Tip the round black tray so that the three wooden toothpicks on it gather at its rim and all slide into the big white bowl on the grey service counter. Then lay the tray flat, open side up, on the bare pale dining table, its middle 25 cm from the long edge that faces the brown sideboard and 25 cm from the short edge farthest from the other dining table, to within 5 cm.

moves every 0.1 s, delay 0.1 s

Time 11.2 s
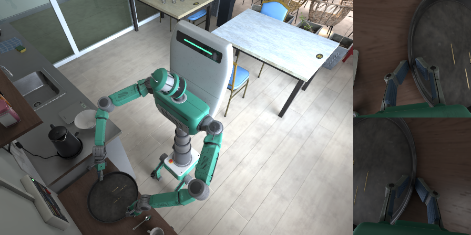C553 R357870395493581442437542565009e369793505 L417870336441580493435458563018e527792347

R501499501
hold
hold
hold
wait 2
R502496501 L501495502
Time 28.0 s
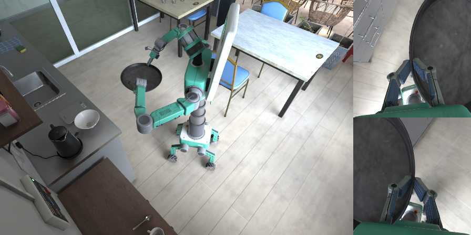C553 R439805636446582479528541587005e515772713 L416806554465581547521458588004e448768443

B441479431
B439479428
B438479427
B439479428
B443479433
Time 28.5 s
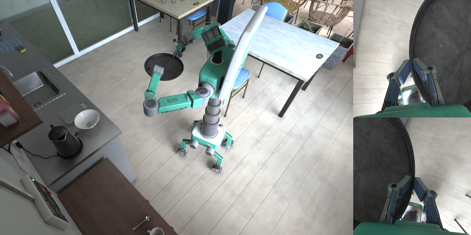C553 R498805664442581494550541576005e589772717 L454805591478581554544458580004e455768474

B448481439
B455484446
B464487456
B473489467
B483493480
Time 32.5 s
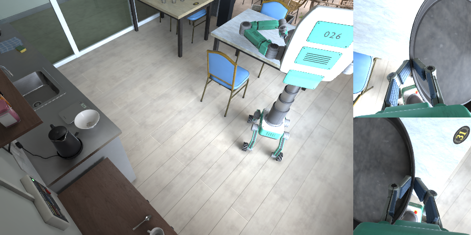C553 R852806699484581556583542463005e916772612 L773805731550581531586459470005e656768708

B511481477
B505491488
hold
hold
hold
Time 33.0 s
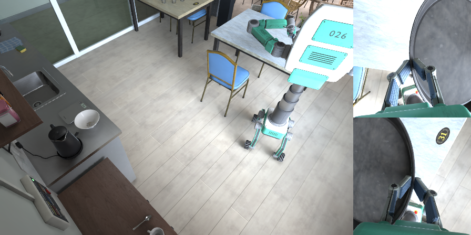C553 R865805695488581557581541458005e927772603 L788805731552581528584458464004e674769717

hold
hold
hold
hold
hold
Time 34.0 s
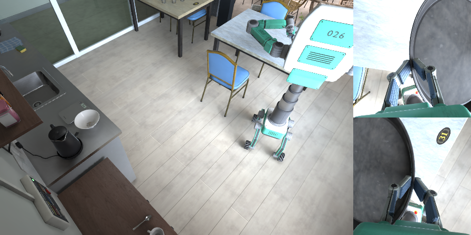C553 R865807696488581557581541458005e927773602 L788807732552581528584458465005e675769717

R506527518498499501500 L507527517498500501500
R508534523498499501500 L509534521498500501500
R509539525498499501500 L510538524498500500500
R509541526499499501500e491522516 L510541525498500500500e517522505
R509541526499499501500e489523517 L510541526498500500500e520523506
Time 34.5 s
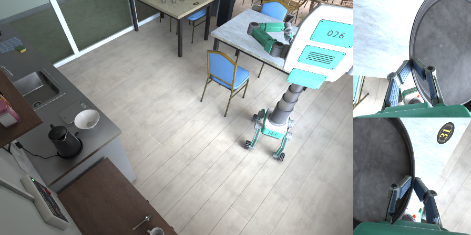C553 R870825708486583554580542457005e925779607 L793826744551583524584458467005e680775719

R509541526499499501500e488521519 L511541525498500500500e523520505
R509541526498499501500e486520520 L511540525498500501500e523521504
R509540525 L511539524e524521503
R508540524499499501500 L510539523499500500500
R506538520499499501500 L509538519499500500500
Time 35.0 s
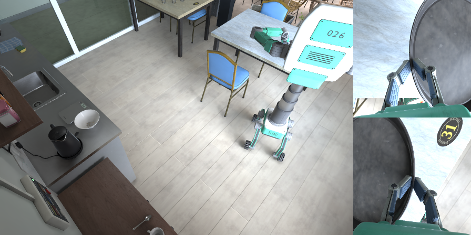C553 R876849723483585551579542456005e919791616 L799849758550584520585458468005e691787721

R505536517499500500500 L508535515499500500500
R503533511 L506532510
R501530508 L504530507
R500526505 L503526504
R500521504 L503521502
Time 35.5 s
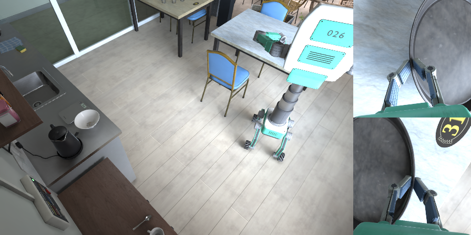C553 R880869731483585549579542455005e912800624 L802869766549585519585457469005e701796721

R499514502500499500500 L502514501
R499508501 L502507500
R498502499 L501501499
L501498498
hold
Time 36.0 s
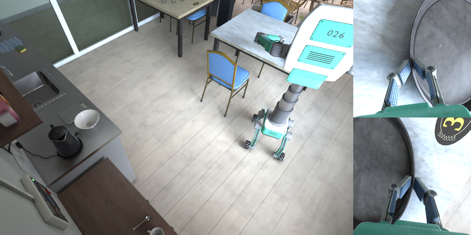C553 R880876732483585549579542455005e909803626 L803876767549585519585457469005e704800720

hold
L501497498
R497499499 L501499498
R497502499 L501501498
R497503499 L501502498
R497502499 L501502498
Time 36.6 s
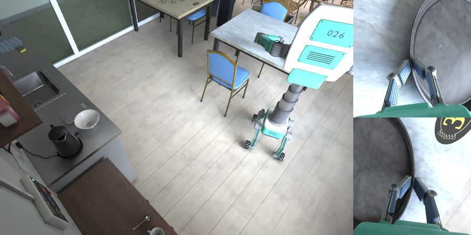C553 R880877732483585549579542455005e908804626 L803877767549585519585457469005e705801720

R497502499 L501502497
R497502499 L501501497
R498502499 L502501498
R498502499 L502502498
R497504498 L502503497
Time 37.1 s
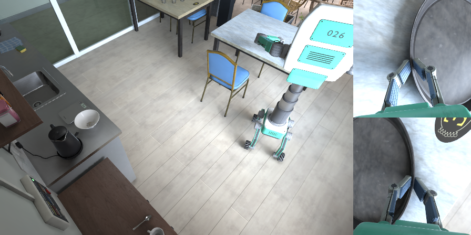C553 R880880732483585550579542455005e907805626 L803880767550585519585457469005e706802719

R499498499 L499498499500500500500
hold
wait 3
L500498498
R498498498500499500524 L500498498500500500524
hold
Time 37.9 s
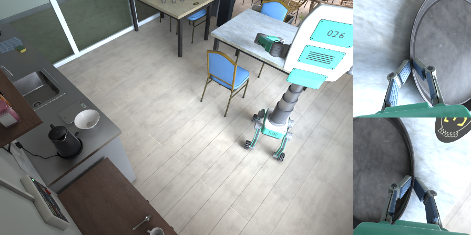C553 R880880732482585550579542455005e907805626 L803880767550585519585457469005e706802719

hold
hold
hold
hold
R501500498
hold
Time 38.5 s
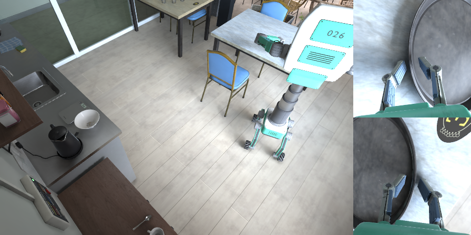C553 R880879732482585549579542456030e907805626 L803879767550585519585457469029e706802719

R500498498 L498498499
R501495496 L496495498
R502490493500500500507 L494490497500500500507
R502483491 L492484495
R502477487500500500518 L489478492500500500518
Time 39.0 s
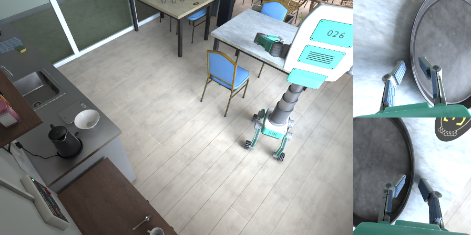C553 R880878730482585549579542456030e909804625 L801878767550585519585457469030e704801720

R503472483 L485473489
R502469479500500500534 L483468487500500500526
R501465476 L481466484
R500464473500500500519 L481465482500500500521
R500463473 L480464481
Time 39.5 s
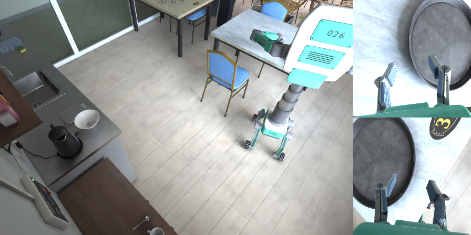C553 R882863721482585549579542456064e918796616 L793863761550585520585457469065e690792720

R500466474500500500518e513488480 L481465482500500500517e477486495
R499470477 L483469484e481490495
R499476482499499500506 L487476488499501500506
R500483489 L492483492
R500491493 L495491495
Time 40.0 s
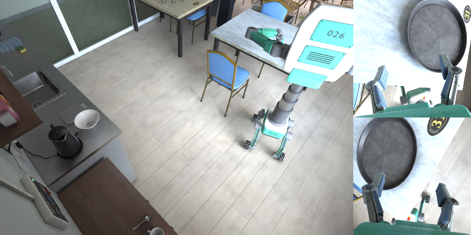C553 R882846708483585550579542456100e925788604 L784847753550584520585457469100e677785717

R500495497500500501500
hold
hold
hold
hold
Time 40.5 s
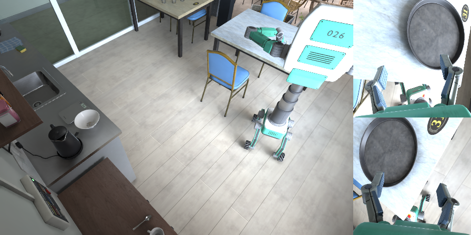C553 R882844707482585549579542456100e926787603 L782845752550585519585457469100e675783717

hold
hold
hold
hold
hold
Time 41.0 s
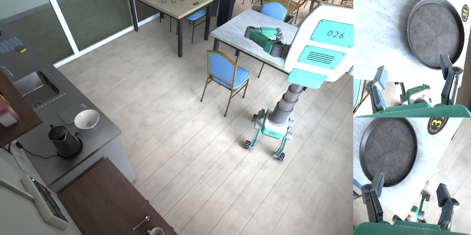C553 R882844707482585549579542456100e926787603 L782845752550585519585457469100e675783717

done
